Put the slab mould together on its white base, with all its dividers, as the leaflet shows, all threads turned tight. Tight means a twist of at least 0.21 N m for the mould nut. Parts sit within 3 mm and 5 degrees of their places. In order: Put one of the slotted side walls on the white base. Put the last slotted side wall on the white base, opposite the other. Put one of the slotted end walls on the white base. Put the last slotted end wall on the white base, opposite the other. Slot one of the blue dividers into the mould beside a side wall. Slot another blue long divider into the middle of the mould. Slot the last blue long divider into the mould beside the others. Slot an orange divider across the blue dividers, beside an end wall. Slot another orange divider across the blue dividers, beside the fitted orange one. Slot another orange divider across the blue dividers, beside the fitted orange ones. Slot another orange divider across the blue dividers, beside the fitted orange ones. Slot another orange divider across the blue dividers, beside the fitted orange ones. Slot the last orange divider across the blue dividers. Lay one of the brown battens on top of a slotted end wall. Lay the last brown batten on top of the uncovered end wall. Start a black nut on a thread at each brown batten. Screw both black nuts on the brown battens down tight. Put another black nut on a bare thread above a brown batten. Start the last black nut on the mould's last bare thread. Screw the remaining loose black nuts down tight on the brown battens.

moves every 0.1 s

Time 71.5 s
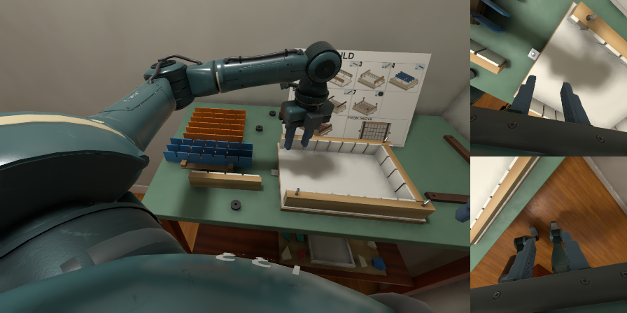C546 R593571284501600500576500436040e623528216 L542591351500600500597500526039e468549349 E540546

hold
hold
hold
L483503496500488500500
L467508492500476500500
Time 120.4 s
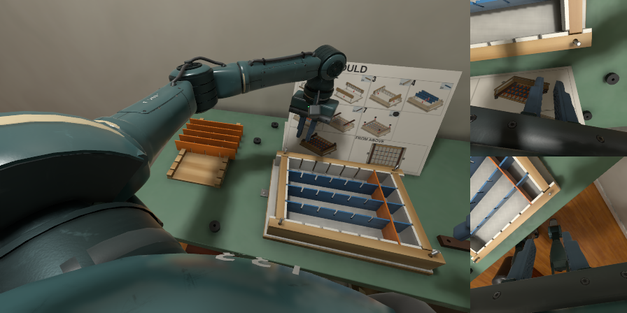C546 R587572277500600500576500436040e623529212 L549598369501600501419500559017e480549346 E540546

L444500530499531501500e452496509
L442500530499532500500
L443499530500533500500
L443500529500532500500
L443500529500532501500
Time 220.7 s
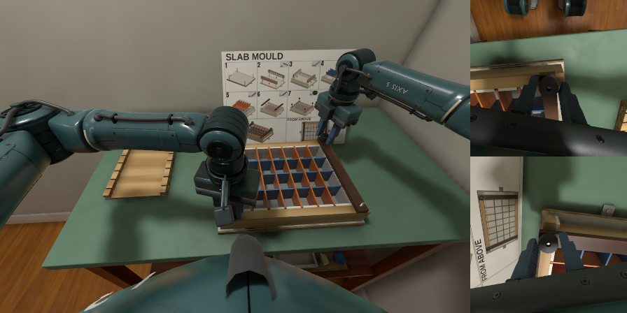C546 R568599366500600501549501413032e600545298 L497599305501600501401500515033e422552313 E503546

R500500500500466500500 L500500500500466501500
R500500501500487500500 L500500500500488500500
hold
R500500501500504500492 L500501500500504500500
R500500501500524500500 L501501500500522500500
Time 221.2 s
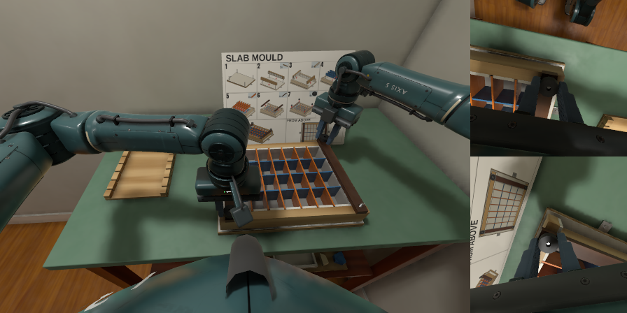C546 R568600366500600500561500421027e600544298 L497600305500600501400500501027e423552313 E503546

R500500501500545500500 L501501500500542499504
R500500501500555500500 L501501500500552499500
R500500500500557500500 L500501500500555499500
R500500500500557499500 L500501500500555499500
R500500500500556499500 L500501500500554499500
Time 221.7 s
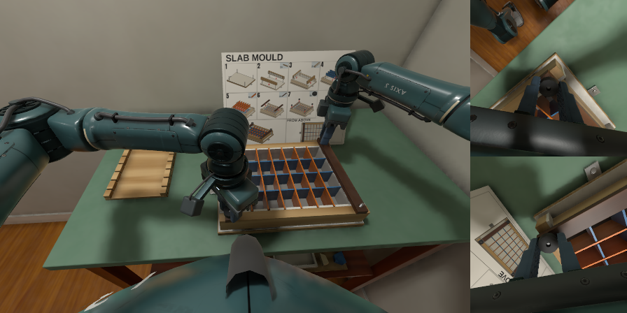C546 R568600366500600500465500406027e600545298 L497600305500600500443500582027e422551313 E503546

R500500500500556500500 L500501500500554499500
R500500499500556500500 L500501500500554499500e500492501
R500500499500556500500 L500501500500554500500
R500500499500556500500 L500501500500554500500
R500500499500556500500 L500501500500554499500
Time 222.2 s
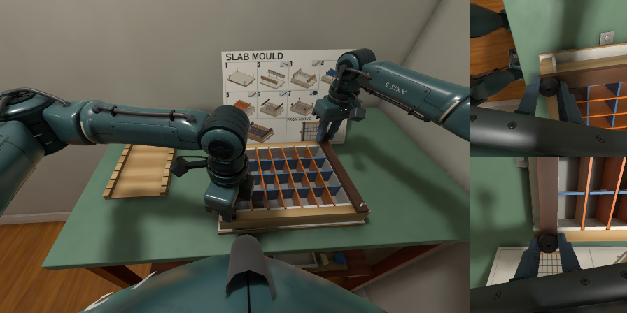C546 R568599367500600500401500483027e600545298 L497599305500600499539501592027e422547313 E503546

R499500499500556500500 L500501500500554499500
R499500499500556500500 L500501500500554499500
R499500499499557500500 L500501500501554499500
R499500499499557500500 L500501500501555499500
R499500499500553500500e500499500 L500500500501552500500e501495501
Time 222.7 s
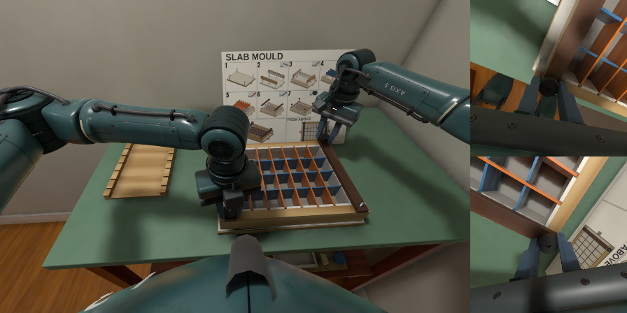C546 R568600366500600500435500576027e600546298 L497600305500600499598500518028e422546313 E503546

R499500500500533499500 L500500500500533500500
R499500500500513500500 L500500500500513500490
hold
hold
R500500500500501500504
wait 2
R500500500500523500490 L500500500500519500500
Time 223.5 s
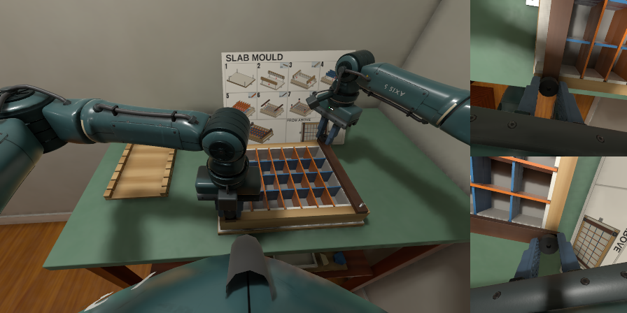C546 R568600366500600500451500587026e600547298 L497600305500600499600500498027e423546313 E503546

R500500500500542500500 L500500500500536500500
R500500500500532500490 L500500500500528499500
R500500500500513500490
R500500500500503500490 L500500499500503500500
hold
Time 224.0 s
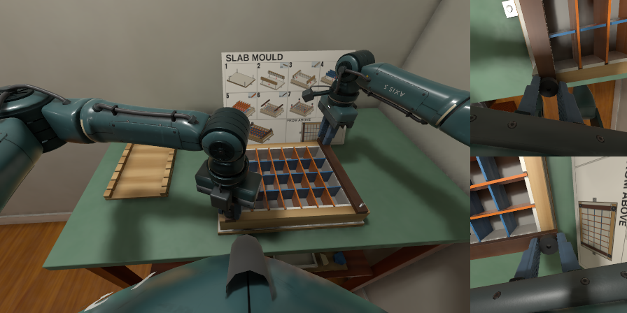C546 R568600366500600500490500599026e600547298 L497600305500600499594500465027e423545313 E503546

hold
hold
hold
R500500500500522500500
R500500500500541500500
R500500500500532500500
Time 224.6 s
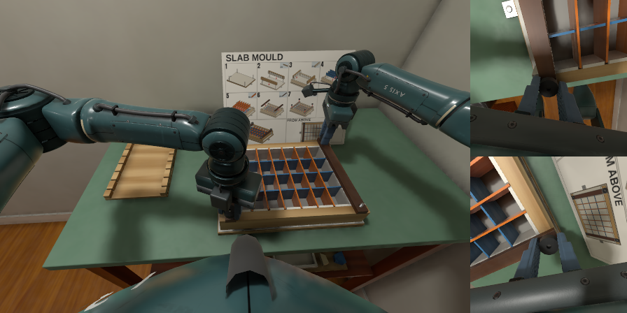C546 R568600366499600500524500597027e600547298 L497600305500600500594500465027e423545313 E503546

hold
hold
hold
R500500499499501500513 L500500499500501500514
hold
hold
